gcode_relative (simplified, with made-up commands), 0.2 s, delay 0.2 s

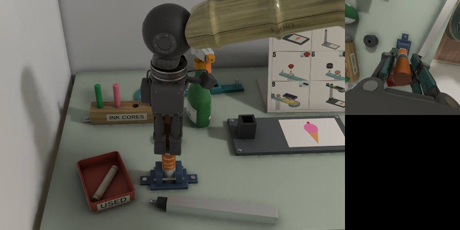R 842 74 120, 1 0 -100, -89 46 -1, 36. Camera 277 315 663, 72 -32 -62, -40 -92 0

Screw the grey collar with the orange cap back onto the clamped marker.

G91 G1 X0.4 Y-0.1 Z0.6 A-0.7 B0.0 C22.2 S36.3
